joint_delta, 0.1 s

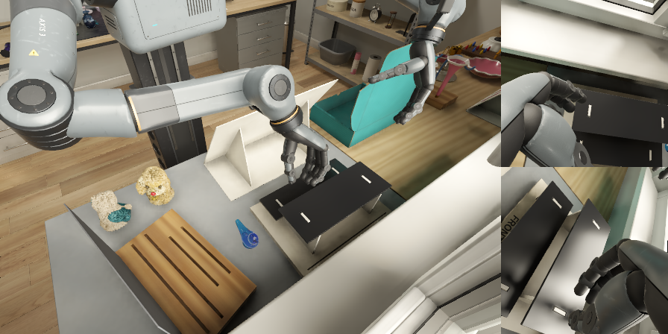R joints 53 40 -72 110 37 -65 7, 539 0 217, 28 -33 -90, 36 90 -22, 18, tips 17 30 124, 25 64 125, 6 64 125, -14 64 121. L joints 45 76 -51 79 -67 66 -141, 571 259 323, -34 -70 -63, -77 -17 61, 96, tips 17 13 122, 29 -106 123, 6 -107 125, -18 -107 121. Torso joints 794. Base. Camera 755 -336 665, -51 45 -73, 66 75 0

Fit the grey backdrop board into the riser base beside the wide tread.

R466524528526459502573499t500501499i500501500m500500500r500500500 L500500500500500500501499t500500500i500499500r500500500 B500500500
